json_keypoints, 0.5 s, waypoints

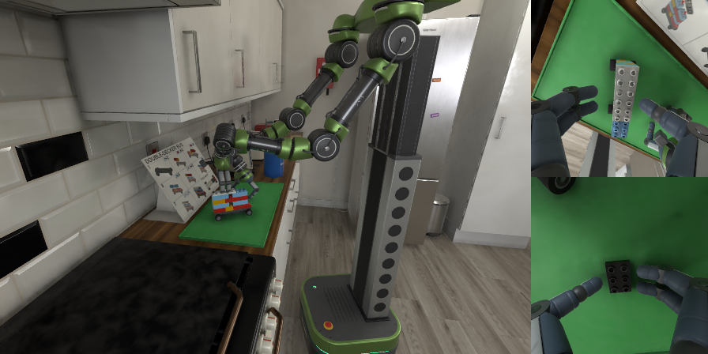R 565 -45 925, 1 0 -100, 95 -31 1, 42, tips 0 -30 130, 12 29 131, -12 29 131. L 649 127 1052, 3 -2 -100, 27 -96 3, 53, tips 0 34 135, 12 -36 137, -12 -36 137. Base. Camera 558 1092 1460, -8 -93 -35, -100 9 0
{"right": {"points": [563.7, -44.2, 1045.2, 535.4, -35.2, 924.9, 594.1, -54.4, 925.5], "thumb": [0.0, -30.0, 129.9], "index": [11.5, 29.1, 130.6], "middle": [-11.5, 28.6, 130.6]}, "left": {"points": [644.8, 129.7, 1172.2, 658.4, 92.1, 1053.3, 638.8, 162.6, 1051.3], "thumb": [0.0, 34.4, 134.9], "index": [11.5, -35.9, 137.4], "middle": [-11.5, -36.0, 137.4]}, "base": [0.0, 0.0, 0.000]}

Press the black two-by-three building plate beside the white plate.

{"right": {"points": [564.3, -43.8, 1043.3, 546.0, -38.4, 923.3, 582.3, -50.2, 923.3], "thumb": [0.0, -17.4, 128.4], "index": [11.5, 17.3, 129.9], "middle": [-11.5, 17.0, 130.0]}, "left": {"points": [570.5, 214.2, 1182.8, 619.3, 182.4, 1070.6, 603.4, 260.1, 1069.7], "thumb": [0.0, 38.6, 137.3], "index": [11.5, -37.4, 138.2], "middle": [-11.5, -37.5, 138.3]}, "base": [0.1, -0.1, 0.000]}
